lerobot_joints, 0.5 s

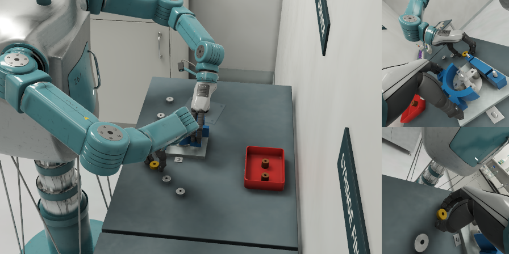R joints 82 37 -101 98 115 -68 -89, 355 -118 15, 0 0 -100, -76 65 0, 35, tips 15 22 124, 24 72 125, 6 72 125. L joints 78 27 -85 87 100 -52 -39, 466 4 64, -3 -7 -100, 0 100 -7, 96, tips 15 13 123, 22 -111 121, 4 -110 124. Torso joints 343. Base. Camera 600 -1296 1062, -9 79 -61, 99 12 0
{"right_j1.pos": 82.3, "right_j2.pos": 37.3, "right_j3.pos": -100.8, "right_j4.pos": 98.5, "right_j5.pos": 115.1, "right_j6.pos": -67.7, "right_j7.pos": -89.1, "right_grip.pos": 37, "right_thumb_x.pos": 14.9, "right_thumb_y.pos": 21.8, "right_thumb_z.pos": 124.2, "right_index_x.pos": 23.9, "right_index_y.pos": 72.3, "right_index_z.pos": 125.2, "right_middle_x.pos": 6.5, "right_middle_y.pos": 72.1, "right_middle_z.pos": 124.9, "left_j1.pos": 77.7, "left_j2.pos": 26.7, "left_j3.pos": -85.1, "left_j4.pos": 87.2, "left_j5.pos": 99.9, "left_j6.pos": -52.0, "left_j7.pos": -38.7, "left_grip.pos": 100, "left_thumb_x.pos": 14.7, "left_thumb_y.pos": 12.7, "left_thumb_z.pos": 122.6, "left_index_x.pos": 21.7, "left_index_y.pos": -110.8, "left_index_z.pos": 121.4, "left_middle_x.pos": 4.4, "left_middle_y.pos": -109.6, "left_middle_z.pos": 123.6, "t1.pos": 342.9, "forward.pos": 0.0, "left.pos": 0.0, "turn_left.pos": 0.0}

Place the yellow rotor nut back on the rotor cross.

{"right_j1.pos": 82.3, "right_j2.pos": 37.2, "right_j3.pos": -100.8, "right_j4.pos": 98.4, "right_j5.pos": 115.1, "right_j6.pos": -67.8, "right_j7.pos": -89.1, "right_grip.pos": 37, "right_thumb_x.pos": 15.0, "right_thumb_y.pos": 21.8, "right_thumb_z.pos": 124.2, "right_index_x.pos": 23.9, "right_index_y.pos": 72.2, "right_index_z.pos": 125.2, "right_middle_x.pos": 6.5, "right_middle_y.pos": 71.8, "right_middle_z.pos": 125.1, "left_j1.pos": 75.4, "left_j2.pos": 25.9, "left_j3.pos": -85.6, "left_j4.pos": 85.3, "left_j5.pos": 98.8, "left_j6.pos": -50.9, "left_j7.pos": -40.5, "left_grip.pos": 96, "left_thumb_x.pos": 14.1, "left_thumb_y.pos": -5.1, "left_thumb_z.pos": 126.5, "left_index_x.pos": 20.4, "left_index_y.pos": -98.4, "left_index_z.pos": 125.2, "left_middle_x.pos": 4.3, "left_middle_y.pos": -102.9, "left_middle_z.pos": 124.7, "t1.pos": 342.9, "forward.pos": 0.1, "left.pos": 0.0, "turn_left.pos": 0.0}
